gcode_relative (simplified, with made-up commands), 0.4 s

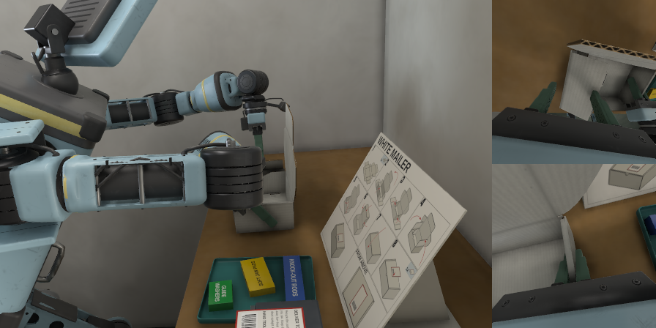R 543 -63 28, 59 -17 -79, -29 -96 0, 8. L 597 167 113, -5 -24 -97, -28 -93 24, 65. Base. Camera 271 -930 497, 24 91 -33, 96 -28 -9

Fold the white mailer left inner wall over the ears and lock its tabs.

T1 G91 G1 X0.0 Y0.0 Z0.0 A0.0 B0.0 C0.0 S0.0
T2 G91 G1 X-4.6 Y-27.6 Z-17.5 A-4.7 B-4.7 C1.9 S65.2
